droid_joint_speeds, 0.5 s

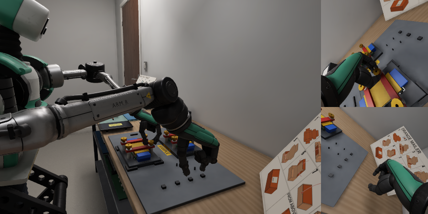R joints 98 93 -88 123 71 -60 35, 464 -361 146, 2 0 -100, 100 1 2, 17, tips 15 24 124, 15 69 126, 6 44 74, -10 40 66, -21 39 60. L joints 103 28 -104 112 51 -69 84, 481 -20 80, 2 0 -100, -98 21 -2, 15, tips 17 -30 124, 22 -63 126, 6 -56 124, -10 -43 56, -22 -42 51. Torso joints 247. Base. Camera 212 -714 400, 40 89 -23, 91 -41 1

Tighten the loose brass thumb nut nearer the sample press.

[0.00, 0.00, 0.00, 0.00, 0.00, 0.00, 0.00, 0.82, 0.000, 0.000, 0.000, 0.000, 0.000, 0.000, 0.000, 0.000, 0.000, 0.000, 0.000, 0.000, 0.000, 0.000, 0.000, 0.03, -0.02, -0.02, 0.00, 0.01, -0.01, 0.05, 0.79, 0.008, 0.062, 0.024, 0.003, -0.046, 0.016, 0.000, -0.020, 0.008, 0.000, 0.000, 0.000, 0.000, 0.000, 0.000, 0.001, 0.000, 0.000, 0.000]
